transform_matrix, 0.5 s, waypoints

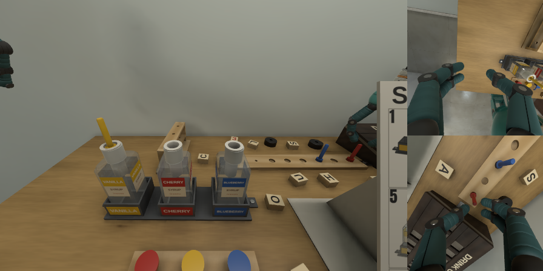R 526 -456 89, 7 6 -100, 73 68 9, 20, tips 0 -19 146, 12 18 147, -12 18 146. L 440 367 259, 0 0 -100, 8 -100 0, 40, tips 0 29 145, 12 -28 147, -12 -28 146. Base. Head 0 30. Camera 198 0 287, 87 0 -50, 0 -100 0
right matrix: -0.684 0.726 0.065 0.526 0.729 0.682 0.057 -0.456 -0.003 0.086 -0.996 0.089; gripper: 0.020; thumb: 0.000 -0.019 0.146; index: 0.012 0.018 0.147; middle: -0.012 0.018 0.146
left matrix: 0.997 0.078 -0.001 0.440 0.078 -0.997 -0.001 0.367 -0.001 0.000 -1.000 0.259; gripper: 0.040; thumb: 0.000 0.029 0.145; index: 0.012 -0.028 0.147; middle: -0.012 -0.028 0.146
base: 0.000 0.000 0.000
head: 0.000 0.519

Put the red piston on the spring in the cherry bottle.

right matrix: -0.681 0.730 0.065 0.525 0.732 0.678 0.057 -0.457 -0.003 0.086 -0.996 0.065; index: 0.012 0.019 0.147; middle: -0.012 0.017 0.146
left matrix: 0.997 0.078 -0.001 0.440 0.078 -0.997 0.000 0.367 -0.001 0.000 -1.000 0.258; middle: -0.012 -0.029 0.146
head: -0.002 0.519
